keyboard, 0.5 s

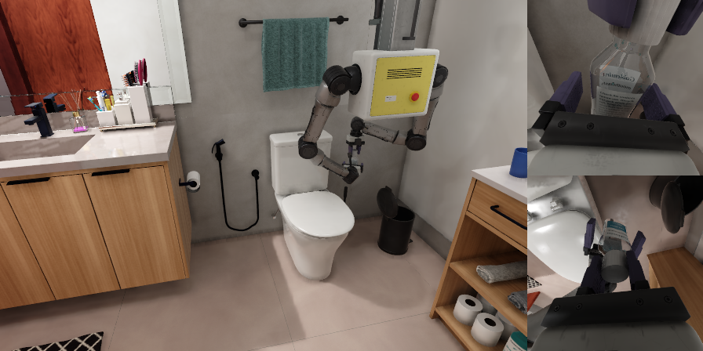R 525 656 1645, 0 100 -2, 100 1 9, 35. L 528 750 1653, 35 5 94, 94 -1 -35, 94. Base. Camera 1385, -1 44 90, 100 3 0

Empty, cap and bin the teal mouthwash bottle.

R> d15 f2 e1 x35 L> a25 r8 s46
